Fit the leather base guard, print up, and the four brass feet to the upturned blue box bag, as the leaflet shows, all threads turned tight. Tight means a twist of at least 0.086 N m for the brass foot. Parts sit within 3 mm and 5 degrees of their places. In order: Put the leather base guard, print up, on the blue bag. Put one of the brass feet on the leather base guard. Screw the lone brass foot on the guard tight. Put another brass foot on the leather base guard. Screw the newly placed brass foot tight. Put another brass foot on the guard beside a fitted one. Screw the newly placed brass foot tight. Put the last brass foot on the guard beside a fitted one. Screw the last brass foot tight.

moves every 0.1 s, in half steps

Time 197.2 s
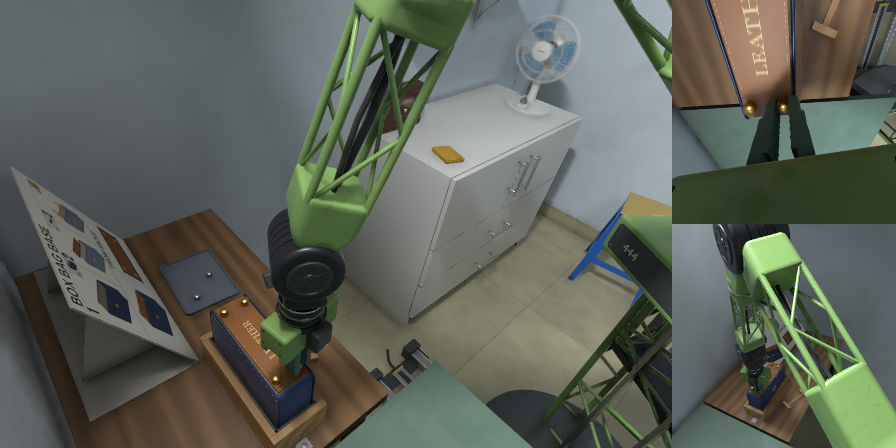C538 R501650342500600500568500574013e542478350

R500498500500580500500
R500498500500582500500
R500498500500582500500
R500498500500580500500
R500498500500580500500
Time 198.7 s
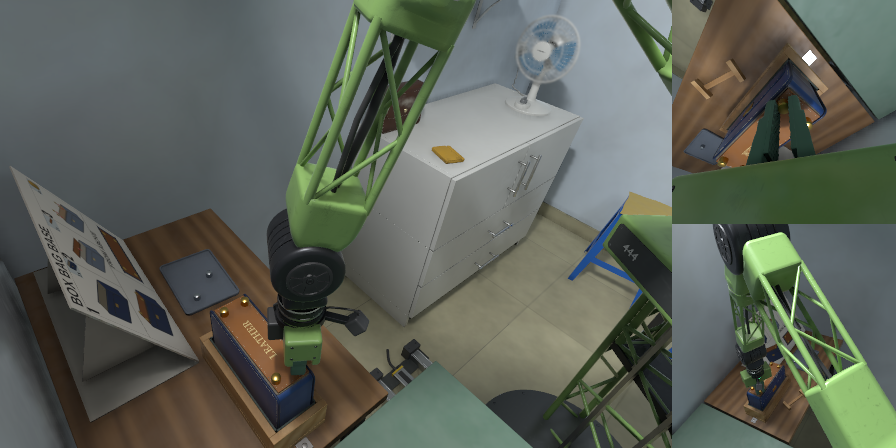C538 R501650342500600500508500400013e541478350

R500498500500578500500
R500498500500576500500
R500498500500576500500
R500498500500578500500
R500498500500578500500
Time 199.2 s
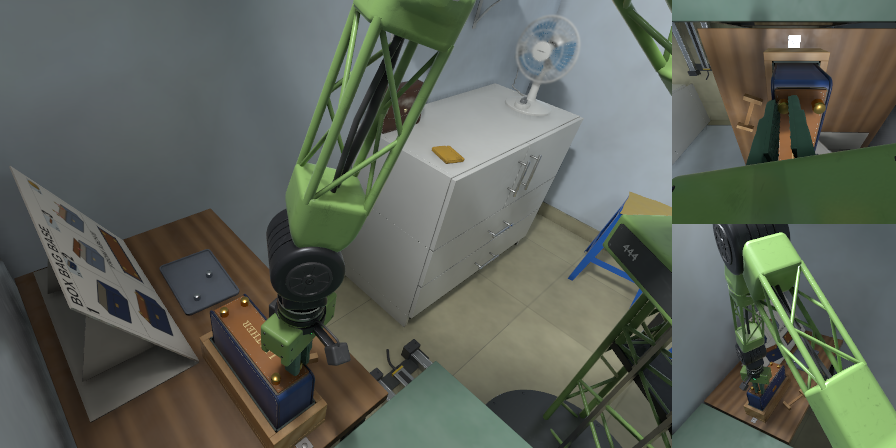C538 R501650342500600500438500422013e541478350

R500498500500578500500
R502498500500578500500
R500498500500578500500
R500498500500578500500
R500498500500578500500
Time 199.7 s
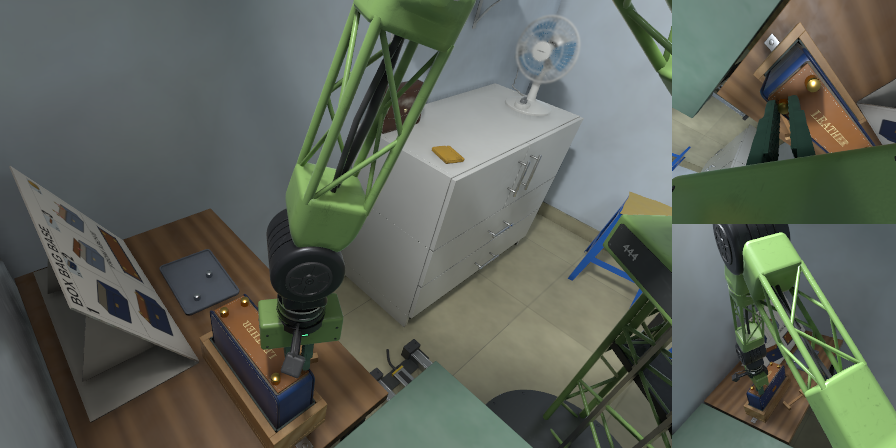C538 R501650342500600500401500486013e541478350

R500498500500576500500
R500498500500576500500
R500498500500580500500
R500498500500580500500
R500498500500580500500
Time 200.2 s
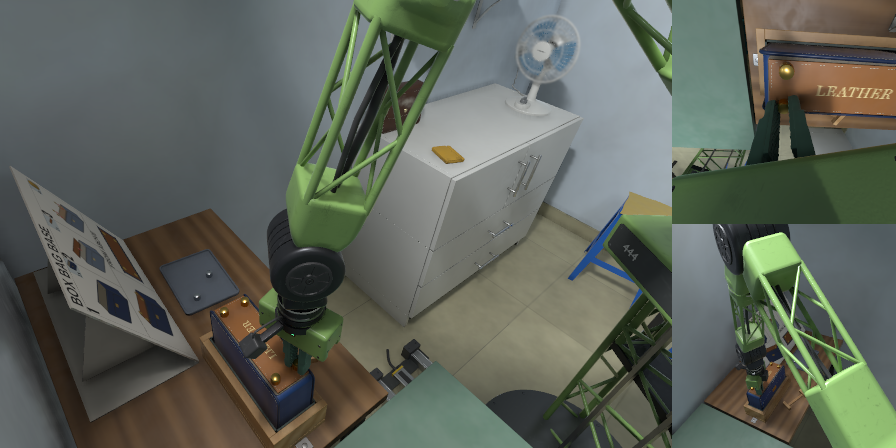C538 R501650342500600500418500558013e541478350

R500498500500580500500
R500498500500578500510
R500498500500554500508
hold
hold
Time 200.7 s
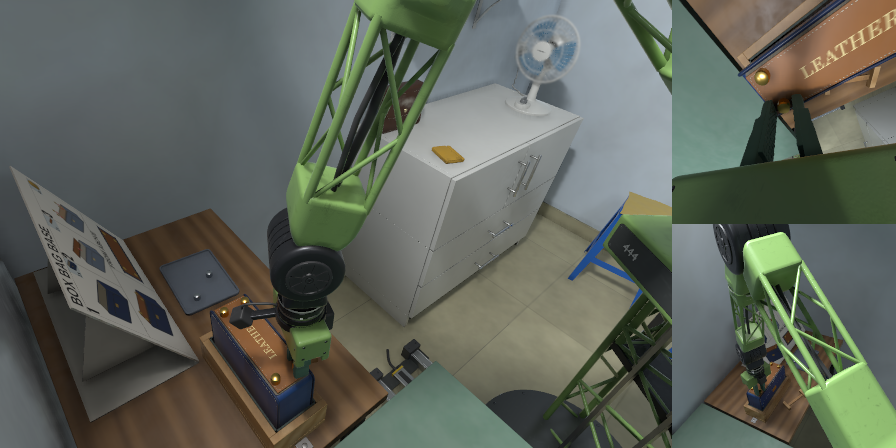C538 R501649342500600500461500592021e542478350

R500500500502500500500
hold
R500500500
hold
hold
R500500500500466500500
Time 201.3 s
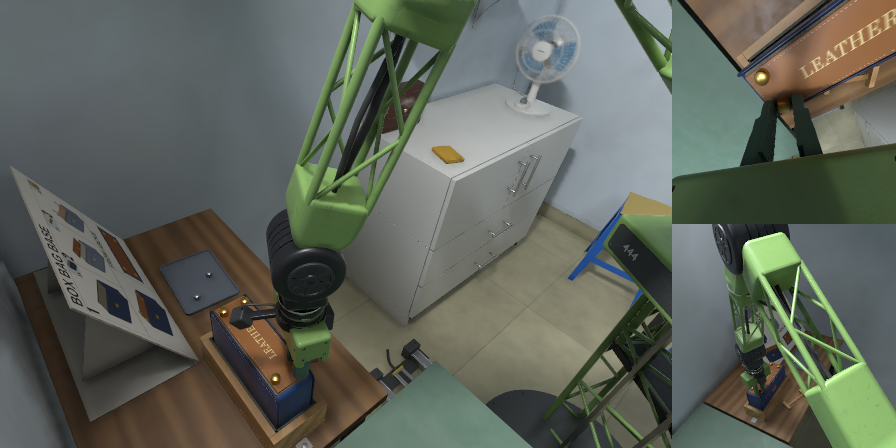C538 R501649342500600501461499592021e542478350

R500500500500432500500
R500502500500420500500
R500500500500420500500
R500500500500420500500
R500500500500420500500
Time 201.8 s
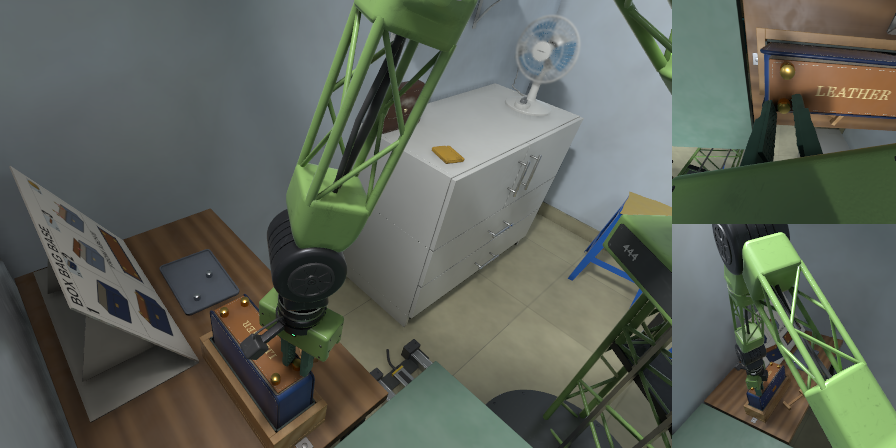C538 R501649342500600500410499543021e542478350

R500500500500420500500
R500500500500420500500
R500500500500420500500
R500500500500420500500
R500500500500422500500
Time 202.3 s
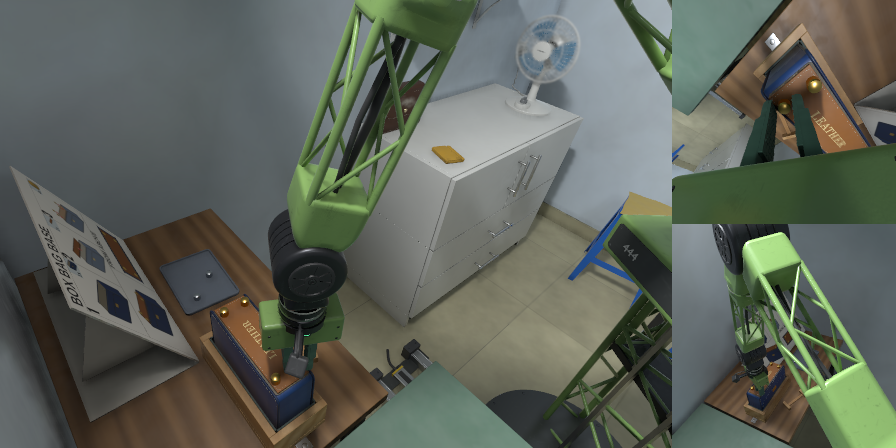C538 R501650342499600500406499467021e542478350

R500500500500422500500
R500500500500420500500
R500500500500420498500
R500500500500420498500
R500500500500420500500
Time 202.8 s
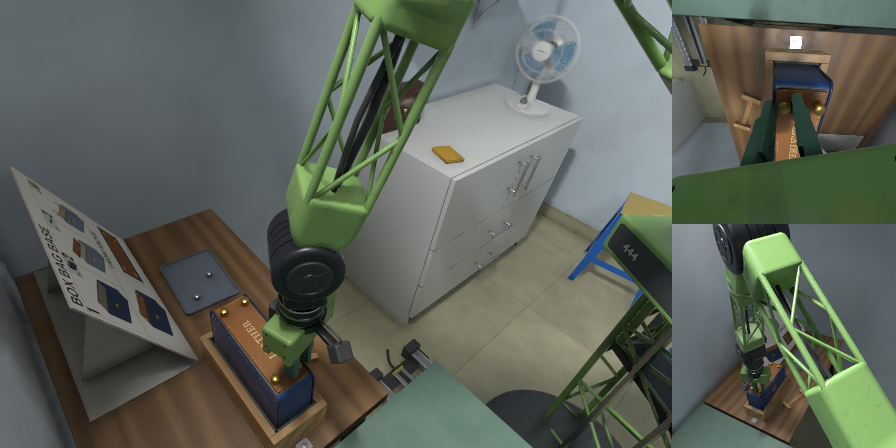C538 R501650342500600500455500411021e541478350

R500500500500420500500
R500500500500420500500
R500500500500422500500
R500500500500422500500
R500500500500420500500
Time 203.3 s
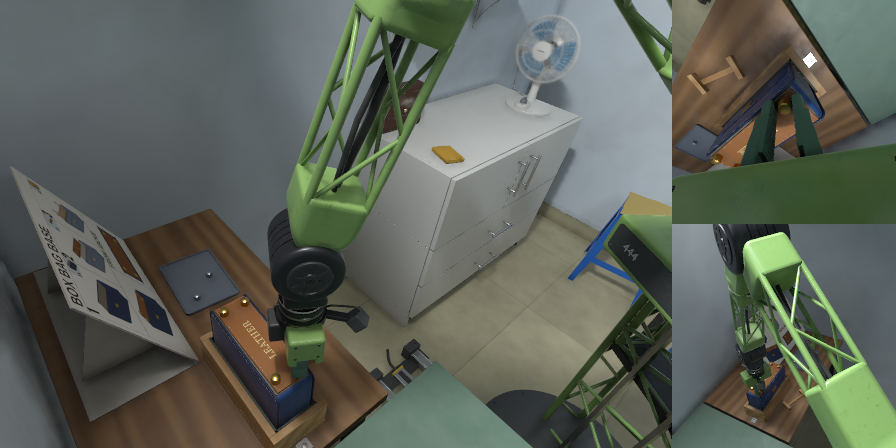C538 R501649342500600500529500404021e542478350

R500500500500420500500
R500500500500420500500
R500500500500420500500
R500500500500420500500
R500500500500420500500
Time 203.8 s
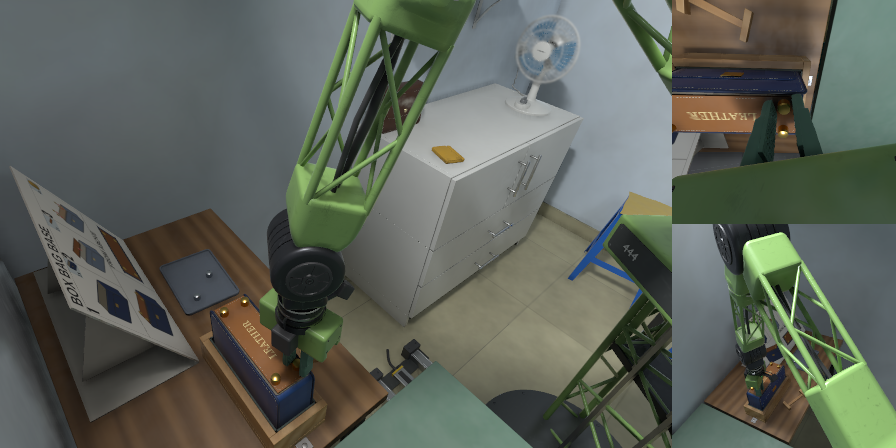C538 R501650342500600500588500453021e541478350

R500500500500420500500
R500500500500420500500
R500500500500436500479
R500500500500466500500
R500500500500488500500
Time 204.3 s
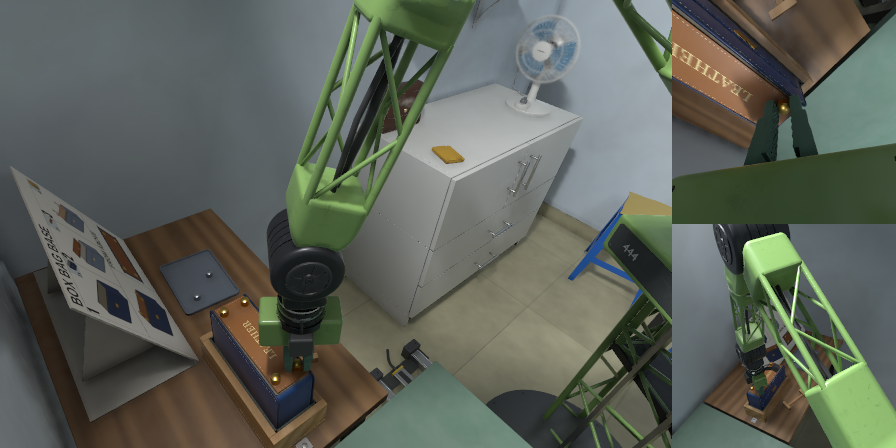C538 R501650342500600500599500512015e541478350

hold
hold
hold
hold
R500500500500534500500
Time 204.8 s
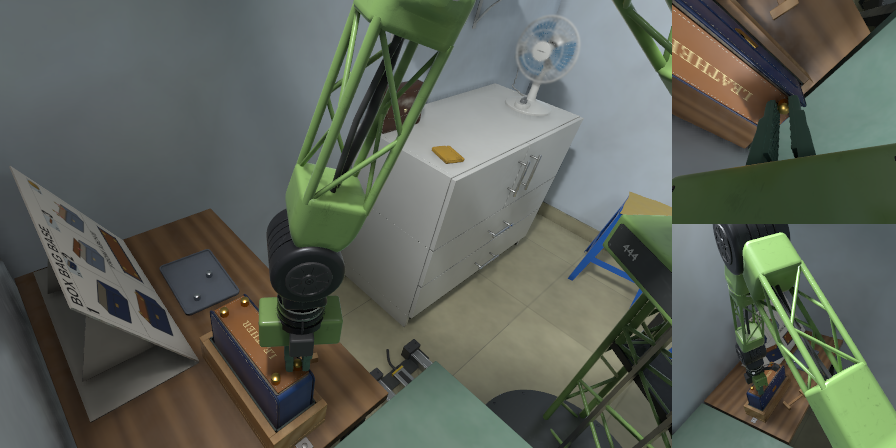C538 R501650342500600500600500509014e541478350

R500500500500568500500
R500500500500578500500
R500498500500580500500
R500498500500580500500
R500498500500578500500
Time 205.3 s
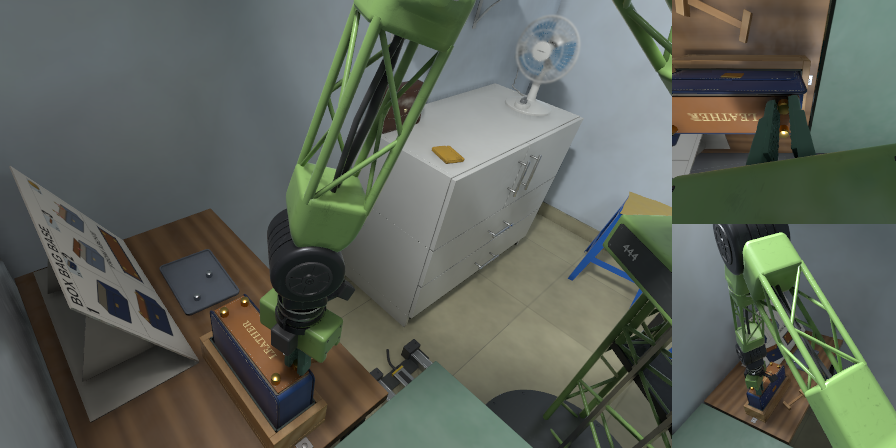C538 R501650342500600500579500438014e541478350

R500498500500578500500
R500498500500580500500
R500498500500580500500
R500498502500578500500
R500498502500578500500
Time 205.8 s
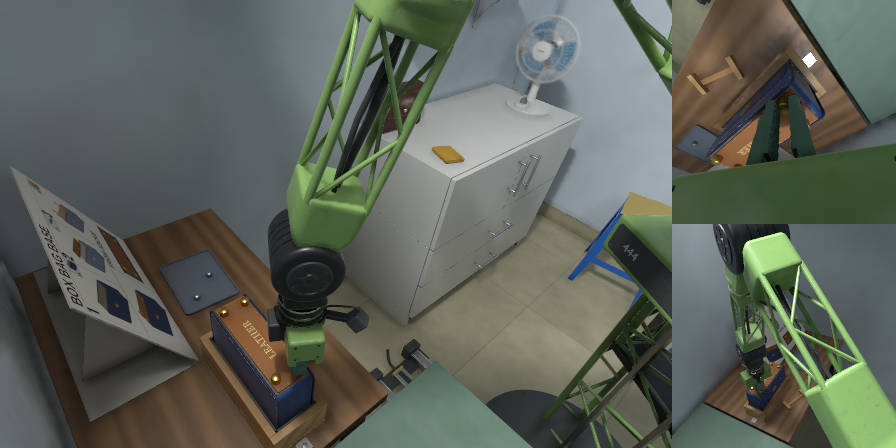C538 R501650342500600500514500401014e541478350

R500498500500580500500
R500500500500580500500
R500500500500578500500
R500498500500578500500
R500498500500580500500
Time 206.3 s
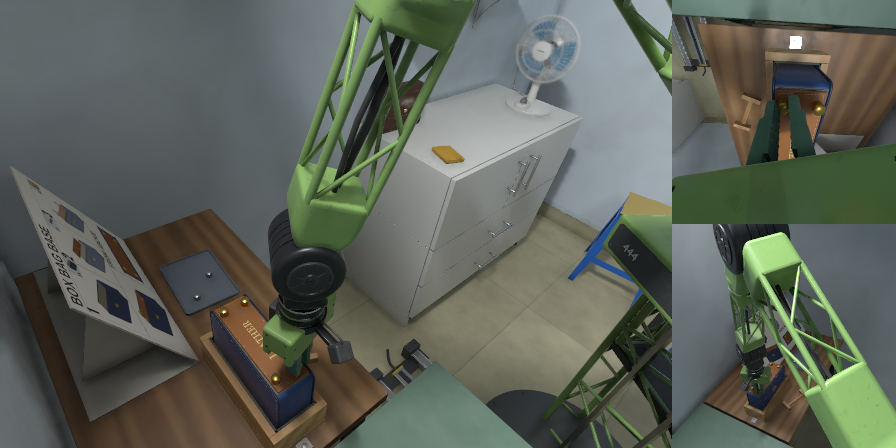C538 R501650342500600500442500419014e541478350

R500498500500580500500
R500498500500578500500
R500498500500578500500
R500498500500580500500
R500498500500580500500
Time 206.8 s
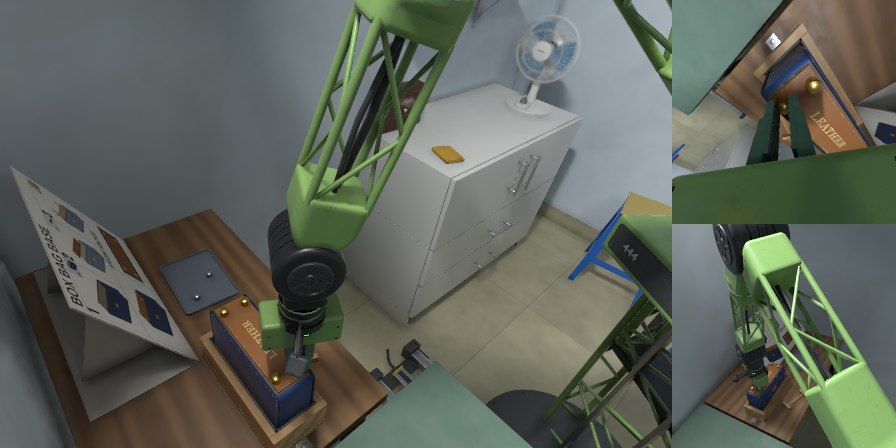C538 R501650342500600500402500482014e542478350

R500498500500580500500
R500498500500580500500
R500498500500580500500
R500498500500580500500
R500500500500580500500
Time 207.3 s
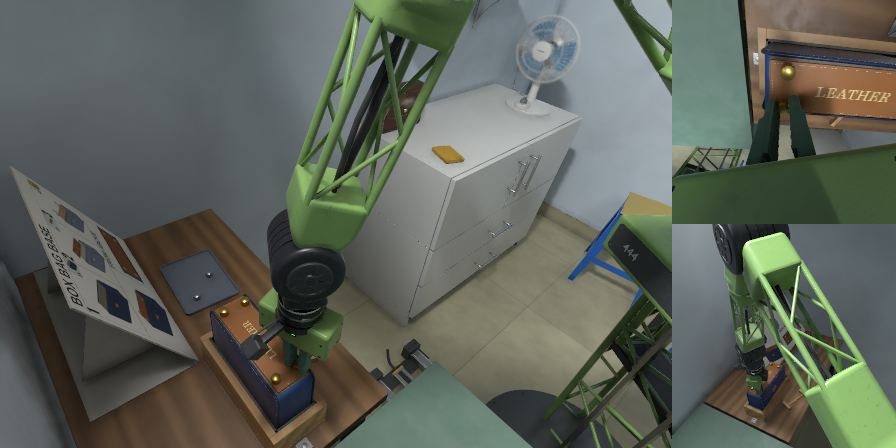C538 R501650342500600500416500555014e542478350

R500500500500580500500
R500500502500580500500
R500500500500564500510
R500500500500532500507
hold
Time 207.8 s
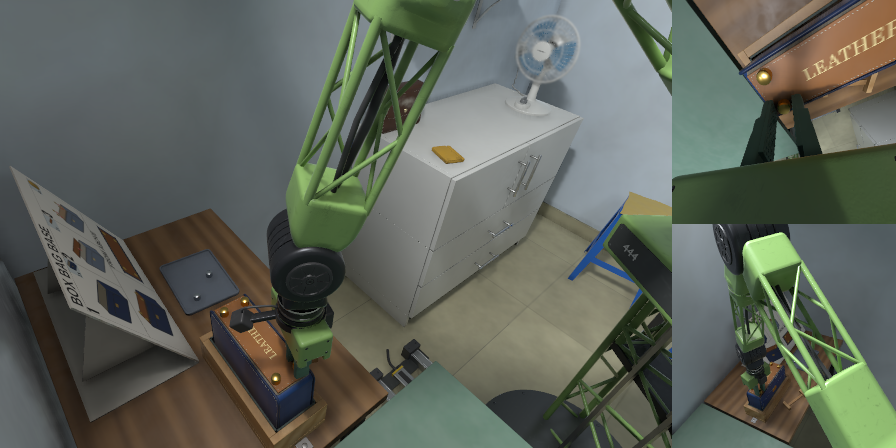C538 R501650342500600500455500589021e541478350

hold
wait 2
R500480500500500502500
R498460500498500508500
R496452499496500520500
R494456499495500527540
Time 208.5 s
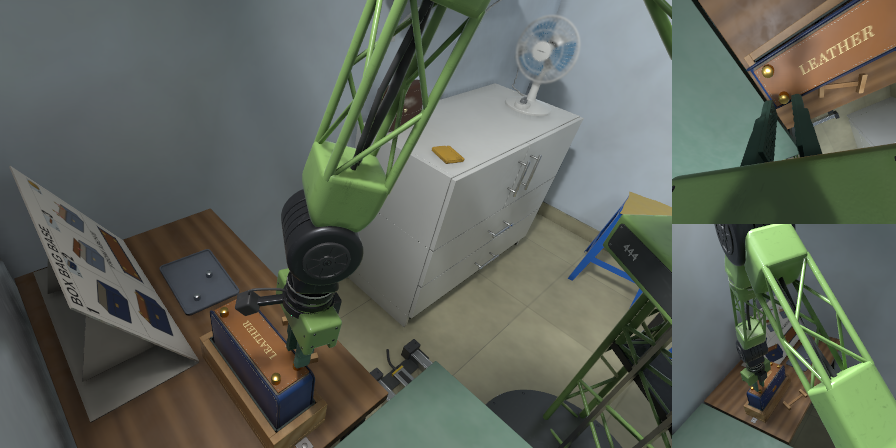C538 R500641342490599498455497589021e546472351

R496454499493500533540
R498452500493500535540
R502452500493500535540
R504450501493500535536
R510450502493500535500
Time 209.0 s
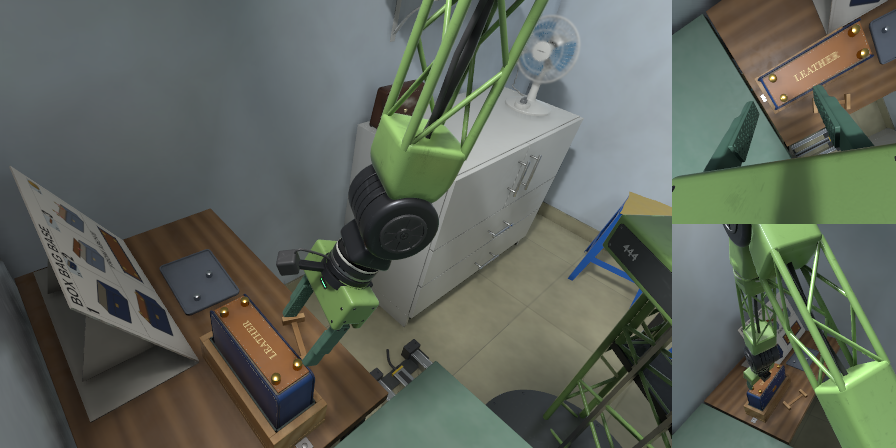C538 R500628342458590491458489590079e556460353

R514450503493500535500
R516450503493500533500
R518448504493500533500
R522450504495500536500
R522454504495500534500
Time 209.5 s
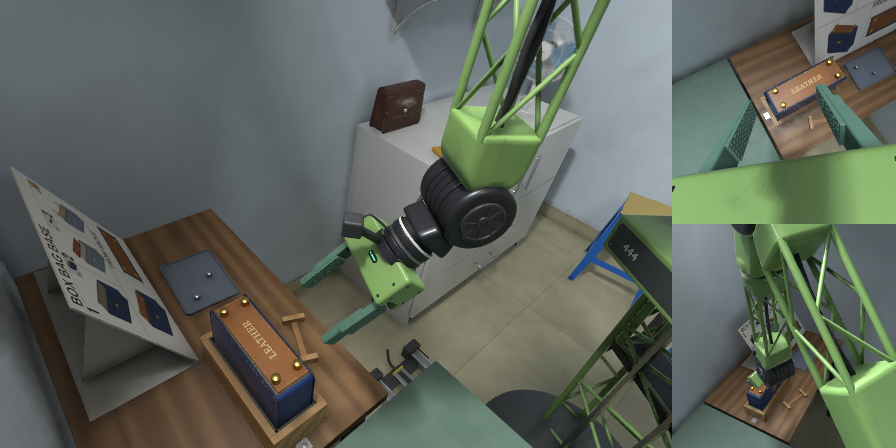C538 R506614343431571486463481591080e562454354

R518460504495500527500
R514470503496500520500
R506486501498500512500
hold
hold
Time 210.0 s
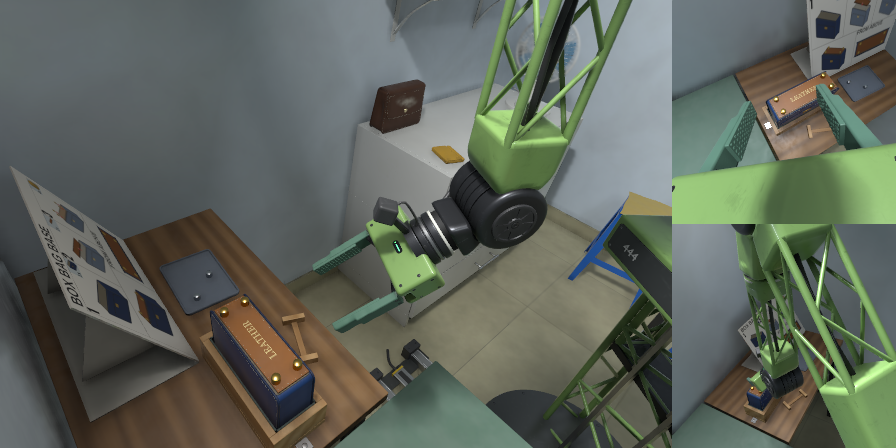C538 R508608344423561485465479591080e562454354

R500500500
hold
hold
hold
hold
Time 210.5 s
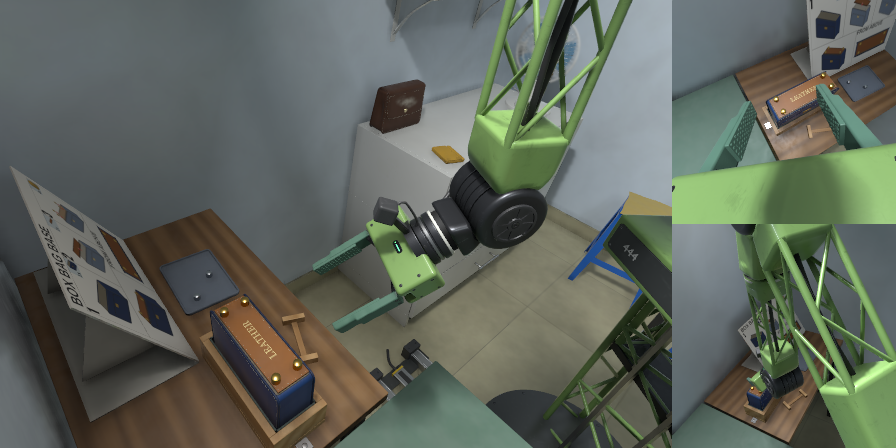C538 R508608344423561485465479591080e562454354

hold
hold
hold
hold
hold
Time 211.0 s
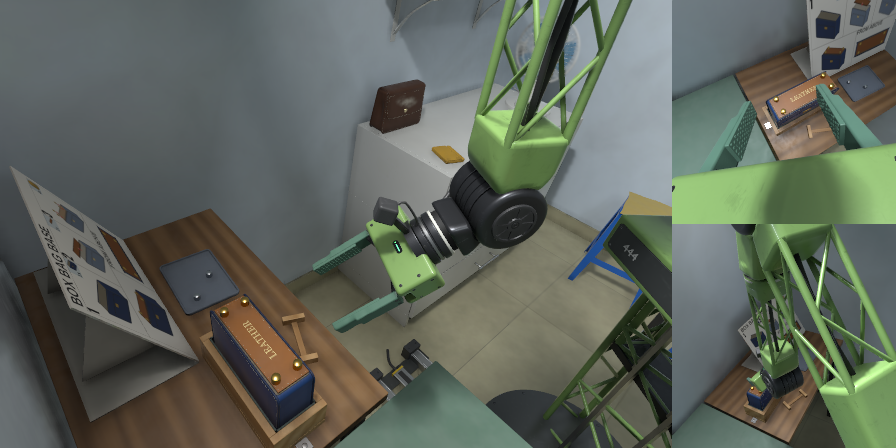C538 R508608344423561485465479591080e562454354

done
